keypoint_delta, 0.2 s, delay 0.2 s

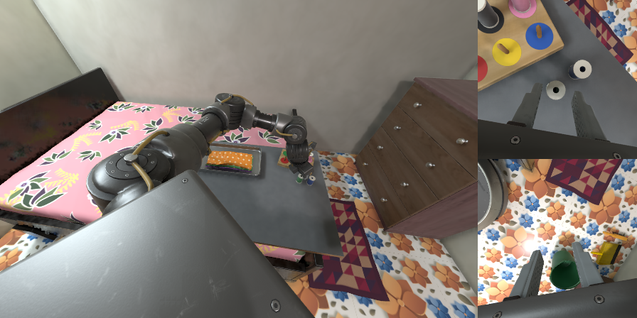R 516 498 -73, 11 99 6, 88 -12 46, 40. L 292 586 458, 38 91 18, 44 0 -90, 40. Base. Head 50 47. Camera 1396, 0 73 68, 100 0 0

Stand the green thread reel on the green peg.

R500500500 L503507501501500499501500499 B500500500
